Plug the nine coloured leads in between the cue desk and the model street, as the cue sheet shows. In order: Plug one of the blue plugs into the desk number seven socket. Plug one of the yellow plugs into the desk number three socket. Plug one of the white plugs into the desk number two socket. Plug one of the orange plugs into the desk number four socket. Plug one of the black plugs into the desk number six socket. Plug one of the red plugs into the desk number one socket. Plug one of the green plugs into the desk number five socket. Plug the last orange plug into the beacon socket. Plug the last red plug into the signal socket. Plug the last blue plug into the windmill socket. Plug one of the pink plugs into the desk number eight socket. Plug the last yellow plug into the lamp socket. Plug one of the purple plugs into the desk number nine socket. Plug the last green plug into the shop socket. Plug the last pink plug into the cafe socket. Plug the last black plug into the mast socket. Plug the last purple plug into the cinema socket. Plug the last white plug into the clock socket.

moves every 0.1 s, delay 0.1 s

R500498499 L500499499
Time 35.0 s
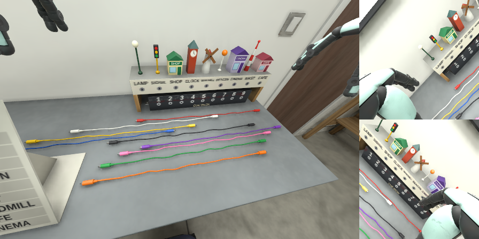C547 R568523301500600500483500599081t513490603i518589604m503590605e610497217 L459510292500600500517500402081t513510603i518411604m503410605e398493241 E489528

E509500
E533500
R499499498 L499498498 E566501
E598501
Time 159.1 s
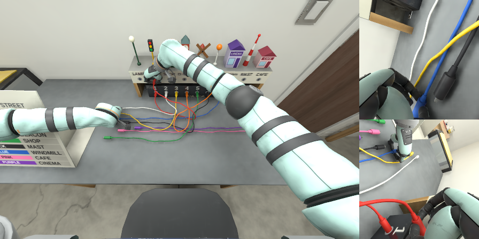C557 R470596366501594533400500502002t516527590i516547591m506538552e543560301 L421625334458591501499500400004t514474591i515452591m506463562e381554276 E500546

R504499507 Lt502486492i503513491m500500497
R503499507 Lt503484492i503514491
R503499504 Lt502484492i503515491m500500497
Lm500500497
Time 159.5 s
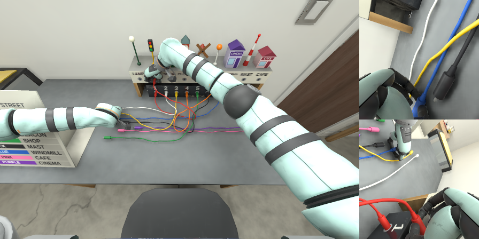C557 R470596368501594533400500502002t517528589i516547591m506538552e541559301 L421626334458591501499500400002t514473589i516452590m506463560e381554277 E500546

R504499504
Lm500500497
hold
Rt500511495i502487492
R504499501t500504499i501495498 Lt502486493i503515491m500500498
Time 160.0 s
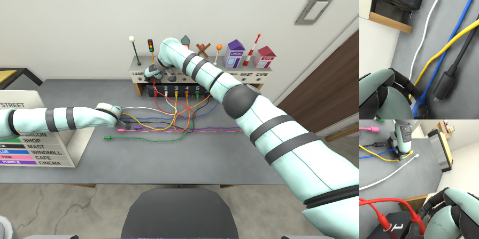C557 R470596368501594534400500502002t517528589i516547591m506538552e541559301 L421626334458591501499500400002t514472589i516452590m506463555e381554277 E500546

R504499499t500499500i500501500
R503499499t500499500
R503499498t500498500i500501500 L501499499i503514492m500499499
R502496497t500497500i500501499 L501490499
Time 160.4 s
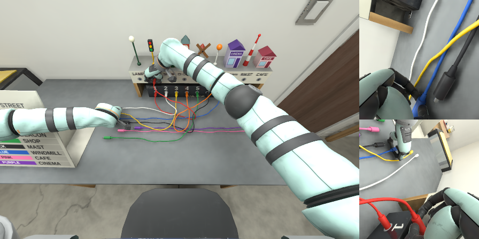C557 R471596367501594534400500502004t517527589i516549592m506538552e542560301 L421626334458591501499500400002t515473589i516453590m506463554e380554276 E500546

R502492496t499494500i499506499m500499502 L502478500500501500500
R502484493t498490501i498514499m500499505 L507461500500504500500t501490496i502511494
R504477490t497491501i497515499m500498506 L513448500500509500500t500495498i501506496m500500499
R516479487500502501500i498509500m500499506 L520444502500516500500t501494498i501507496
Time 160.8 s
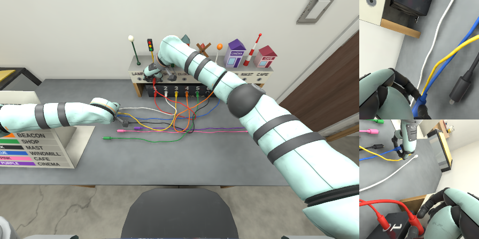C557 R471593365501594533400500502013t516521590i515556591m506537554e545559300 L422616333458591502496500400002t515472589i516453591m506462553e379548274 E500546

R531485485500505501500i499502500m499500505 L527446504500522499500t501492497i501508495
R544490481500513500500 L536451506500524499500t502490496i502510494
R552493478500521500500m500500502 L542457507499523499500t502488495i503511493
R556495476501524499500 L548466507499522499500t502487494i502513492e516489519
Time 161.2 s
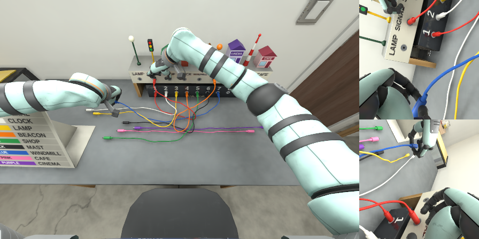C557 R483586359504594534401500513023t514515590i513564591m505537561e562560302 L434594336461591514467500406003t514473590i516453591m506462552e379538273 E500546

R556497475500524499500m500500501 L553473508500522499500t502486493i502514491
R555500476500524499500 L555480508500522499500
R555502476500523499500 L556486509499521499500
R555503476500522499500 L557491510499521499500
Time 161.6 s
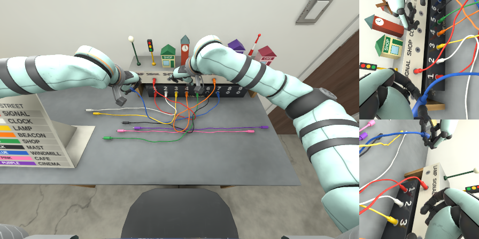C557 R507585348517593533412499547022t514515590i513564591m505537562e586559296 L456582340468592525437499422002t514473590i516453591m506462552e387535283 E500546

R555505476500522499500 L558494510500521498500
R555507476500523498500 L558497509500521498500
R555508476499523498500 L558499510500521499500
R554510477499522498500 L557502511500522499500
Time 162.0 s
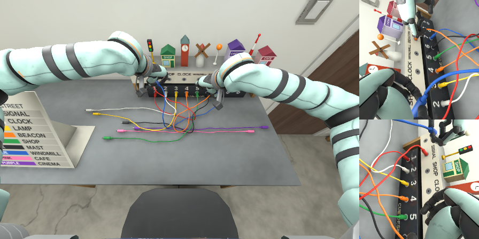C557 R531588337528592526433499574022t514515590i513564591m505537562e604557285 L482580344479592532416499446002t514473590i516453591m506462552e402538295 E500546

R553513477500522498500 L556505512500523498500
R552516477500523498500 L554509514500524498500
R551519477500524498500 L551513516500524499500
R550523478500524498500 L544520518500520499500
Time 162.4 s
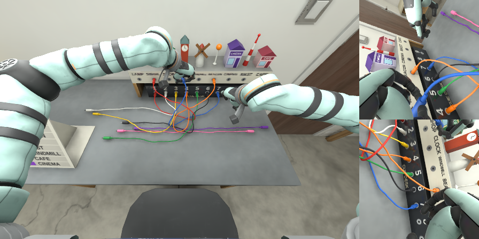C557 R552593328535592517457499590022t514515590i513564591m505537562e618554272 L504581349490593535404499474002t514472590i516453591m506462552e421544303 E500546

R548527479499523498500 L534527518500515499500
R543533480499521498500 L520527514500509499500
R536536483500517498500 L507522509
R524530488500509499500 L500513506
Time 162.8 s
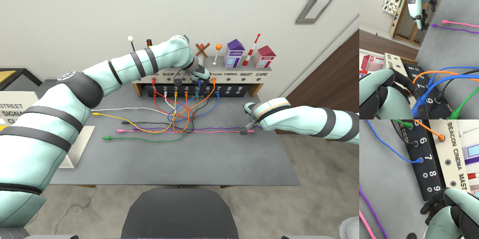C557 R575607317541591502494500600022t514515590i513564591m505537562e625553260 L523592357500594535400499502002t514472590i516453591m506462552e439553305 E500546

R513521492 L498505504t503488495i502512491
R505510496 L498501503t503493497i501508494
L498499502t502495499i500506496
Li501506496
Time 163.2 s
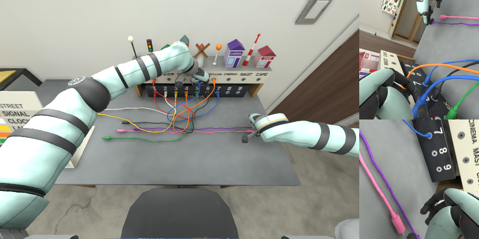C557 R583617313542591499502500600022t514515590i513564591m505537562e627556255 L524596360501594535400500502002t514473590i516453591m506462552e441556305 E500546

hold
hold
L499498499
hold
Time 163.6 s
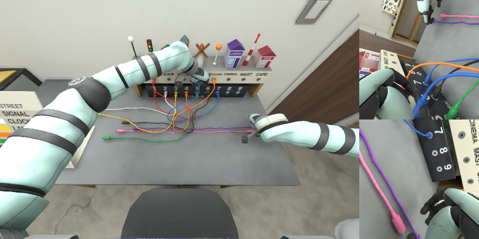C557 R583617313542591499502500600022t514515590i513564591m505537562e627556255 L524596361501593536400500502004t515474591i516453591m506462552e441556305 E500546

R497498499
hold
hold
R498500499
R496509498t501506500i501494500 L500498501t501493497i501507496
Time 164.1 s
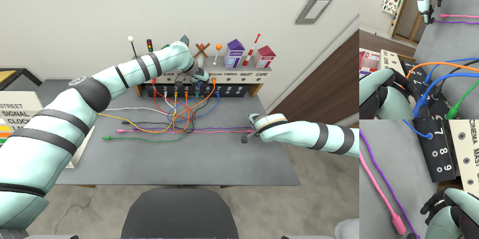C557 R582617313542591499502500600022t514515590i513564591m505537562e627556255 L524596361501593536400500502004t515474591i516453591m506462552e441556305 E500546

R495516497t501509500i501492501 L501497504
R496511497500501499500t500504499i501496499m500500499 L501497505
R498503499t500499500i500499500m500500501 L499498504
R499499499t500499500i500496500m500500501 L498498503
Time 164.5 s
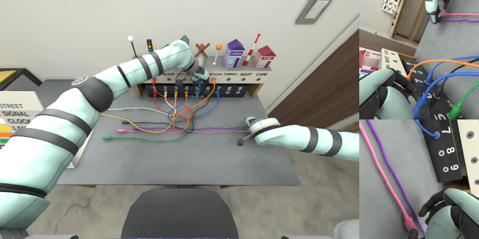C557 R581622313542591499502500600013t514521590i514557591m505537562e626561256 L524596362501594535400500502003t515474590i516453591m506462552e443556305 E500546

Rt500501501i500496501 L498498502
Rt500503500 L497498501t501491496i502509495m500500501
R499500500t500504500 L497499501t500489495i502510494
R499505500t500505498i501495498m500500499 L497499502t501487494i503512492
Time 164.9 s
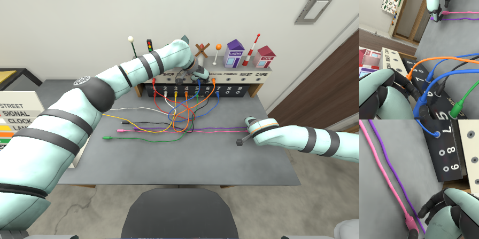C557 R581622313543590499503500600012t514521591i514555592m505536563e625561257 L524596364501593536400500502003t515474590i516453591m506462552e444556305 E500546

R499509499t501510496i502489495m500500497 L497499503t501486493i502513491
R499508499t500501500i500499500m500500499 L496499503t501485493i502515490
R500504500i499504502m500500501 L495499504t502484493i504515489
R499502500t500498502i499506502 L496499505
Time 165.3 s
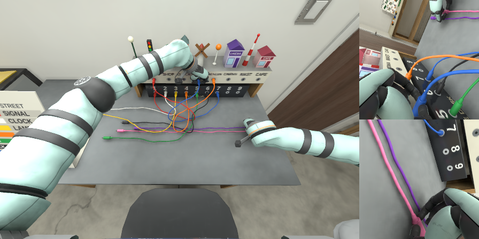C557 R581625313542591499503500600004t514527589i515549590m505536561e625563257 L523596365501593536400500503002t515473589i516453591m506462553e444556305 E500546

R499501500i499506502 L497499506t502485493
Ri499505502 L497498507500499500500
Rt501497502i499505503 L496498508
L496499507
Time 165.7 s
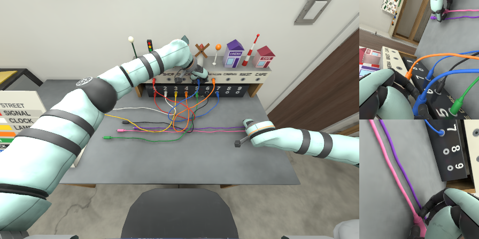C557 R581626314543591499503500600005t514526590i515553590m505536563e625564258 L523596366501594535400500503002t516472589i515453591m506462553e446556306 E500546

Ri499505503
Rt501497502
hold
Rt501500501i500500502
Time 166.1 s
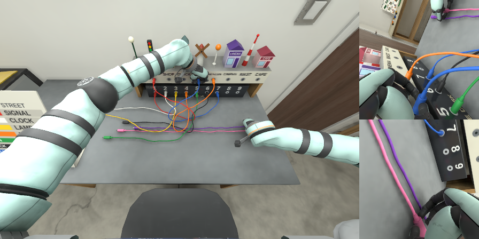C557 R581626314542591499503500600006t514526590i515553591m505536563e625564258 L524596367501593536400500503002t517471589i515452591m506462553e446556306 E500546

Rt500504500i500496501
L496499504
Ri500495500
Rt501498500i500499500 L497500503
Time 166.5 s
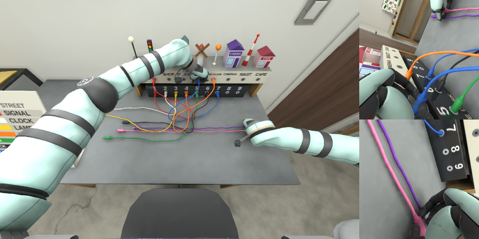C557 R581626314543591499503500600003t514528590i515551591m505536563e625564257 L523596367501593536400500502002t517471589i515452592m506462553e446556305 E500546

Rt501505498i501495498m500500499 L497499503
Rt502511494i502489494m500500497 L497499504
Rt502516491i503485491
Ri503485492m500500497 L497499505
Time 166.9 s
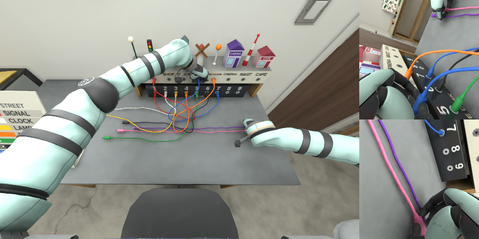C557 R581626314542591499503500600001t515530589i515550590m505536561e625564257 L523597367501593535400500502001t517471589i515452591m506462553e447556305 E500546

Rt502515492m500500497
Ri503485492 L496499505
Rm500500497
Ri503484491 L496499505
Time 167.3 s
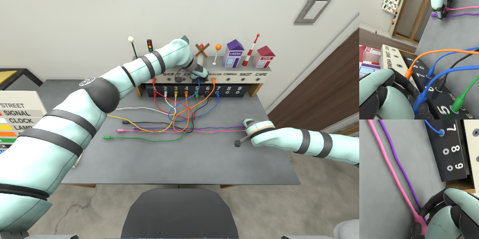C557 R581626314543591499503500600000t514531589i515550590m505537557e625564258 L524597368501593536400500502001t517471589i515452591m506462553e447556305 E500546

hold
Rm500500498
hold
R499501499
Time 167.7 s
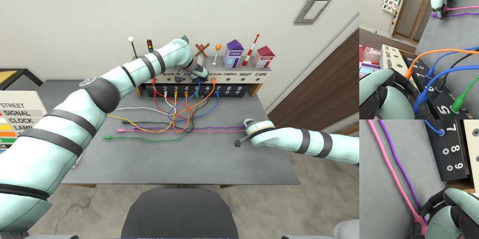C557 R581626314543591499503500600000t514531589i516550590m505537555e625564258 L524597368501593536400500503001t518471589i515452591m506462553e447556305 E500546

R499499499m500501498 Lt499489495i502512493
R499491500e502492501 L496499502t500496499i501505498
R499480501500498500500e503483501 L496499499t500501500i499500500
R498468503500491500500t502511495i502488494 L497499498t500502500i499499500
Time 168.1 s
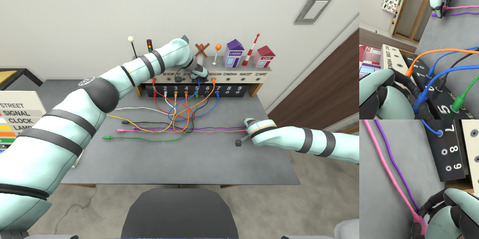C557 R581624314542591499503500600000t514530589i516550591m505537553e625562258 L523596368501593536400500502002t518471589i517452592m506462553e447556305 E500546

R496461504500483501500t501506498i501492497m500501499 L497498498t500502500i500499500
R495462507499478501500t501507497i501491496 L497495496t500503501i500499499
R494465510499475501500t501509496i502490495 L498491494t499506501i499494499m500500501
R492470515500474501500t502511494i503488493 L498484493t497512501i498487498m500501505
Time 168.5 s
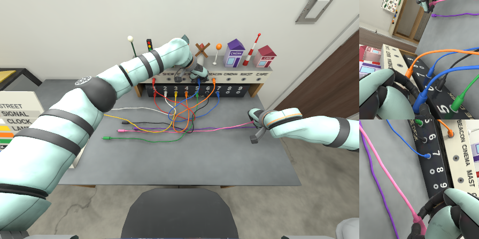C557 R580610316541591508480501598002t514530590i515550592m505538552e628548252 L523596366501594535400500502006t518474589i515448592m506462553e445555304 E500546

R491475520500473502500t502512493i503487492m500499501 L497478490500499500500t497509501i498486499m500500505e493487502
R489482524499473502500t502514492i503486491 L490478484500494500500t497506501i499492500m500500505e478484501
R487487528500473502500 L480480476501488500500i500498500m499500505
R486493530500473501500i503486491 L469485464501481500500t499501500
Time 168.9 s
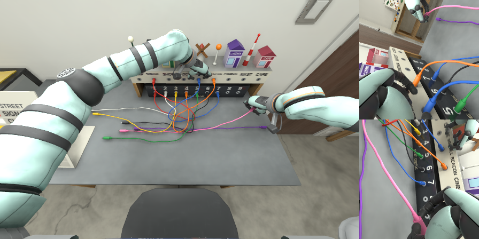C557 R575599327532592523439501579001t514530589i515549591m505538553e629540249 L520587361498593536400500495023t514484591i513435591m506463559e439550305 E500546

R486499530500473501500 L461492455501475500500
R487505529499473501500 L458499452502472500500m500500501
R488510529499474501500 L458504451502471501500
R490516527500474501500 L461512454501471502500
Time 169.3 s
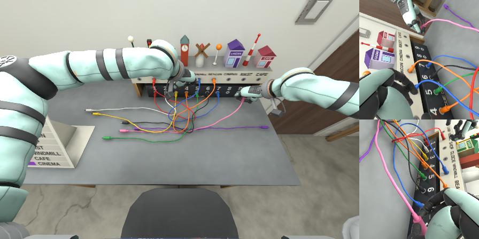C557 R570600341519593532412501548001t514530589i516549591m505537553e626545258 L503585342484592537409501458023t514485590i514436591m505463562e418542302 E500546

R492520525500473501500 L465518460501473502500m500500501
R493523523500474500500 L476517473501483502500
R494524521500477500500 L488514485
R495523518500486500500 L494508493499498501500
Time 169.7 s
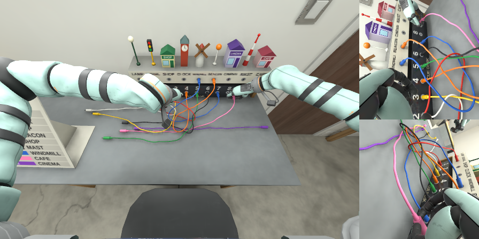C557 R566610352504594535401500511001t514530589i516549591m505537553e619557270 L490592328472590533426502432023t514485590i514436591m505463563e411540300 E500546

R497518515
R499510509
R500502504
R500499503t502513494i502487493
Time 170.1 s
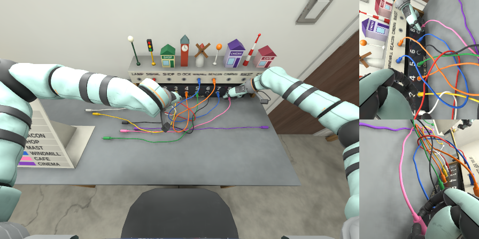C557 R565618358501594535400500502001t514530589i516549591m505537553e612564276 L489593327471591531427501432023t514485590i514436591m505463563e411541299 E500546

R499498502t502508496i501491495m500501499
Rt502506498i501493497
hold
hold
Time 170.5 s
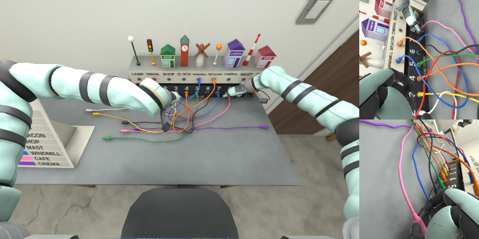C557 R565618359501594535400500503002t515529590i515549592m505538552e611565277 L489593327471591531427500432023t514485590i514436591m505463563e411541299 E500546

Rt501507497
hold
L499499499
L498499499
hold
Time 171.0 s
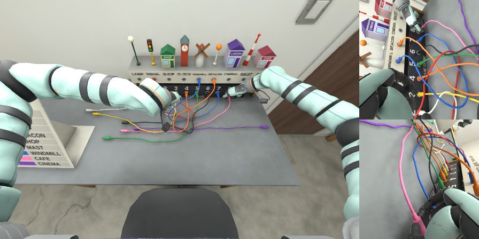C557 R565618359501594535400500503002t515529590i516549592m505538552e611565277 L489593327471590531427500432023t514485590i514436591m505463563e411541300 E500546

hold
hold
R499497502500499500500
R499496505i501492496m500499501
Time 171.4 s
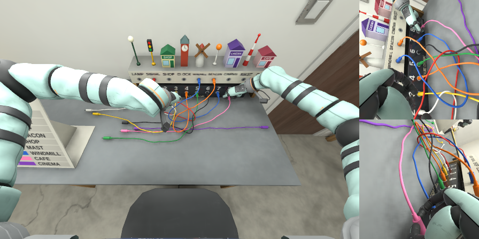C557 R565618359501594535400500503002t515529590i516549592m505538552e611565277 L489593327471590531427500432023t514485590i514436591m505463563e410541299 E500546

R499497506t501508496
R499498505
R499498503
R499497502i500491495
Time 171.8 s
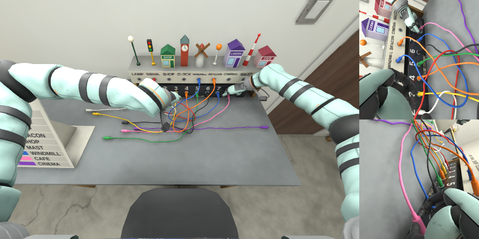C557 R565617362501594535400500502001t516529590i516549592m505537553e609565279 L489593327471590531427500432023t514485590i514436591m505463563e411541299 E500546

R500498502t500510495i501490494
Rt501512494i502488493
R501499503t501513493i503487492
R501499504t501515492i503486491
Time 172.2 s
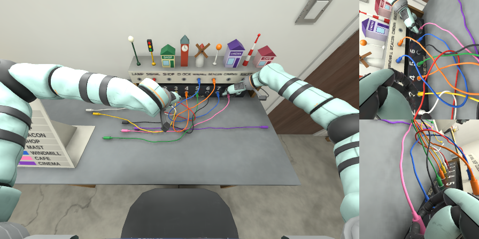C557 R566617363501594535400500502001t516530589i515549591m505537553e608565280 L489593327471590531427501432023t514485590i514436591m505463563e411541300 E500546

R501499504t501516491i504484490
R501499505
R501498506
R501498506
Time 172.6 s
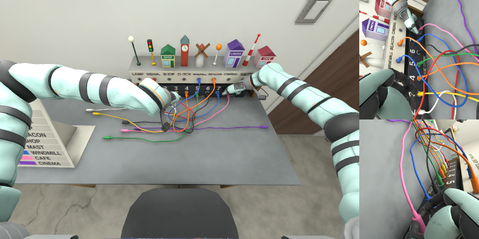C557 R566618364501594535400500502000t518531589i515549591m505537553e607566282 L489593327471590532427501432023t514485590i514436591m505463563e411541300 E500546

R501498507
R501498508
hold
Rt497514493
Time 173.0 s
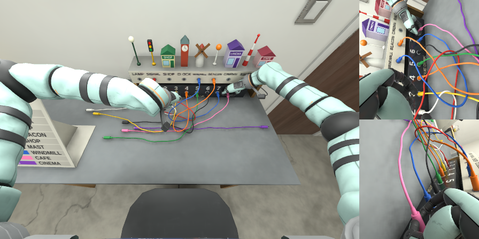C557 R566618366501594535400500502000t519531589i515549591m505537553e606566283 L489593328471590532427501432023t514485590i514436591m505463563e411541300 E500546

Rt498515492
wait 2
R501498502
R501498501501500500500
R502498501502500500500
R503498501503501500500
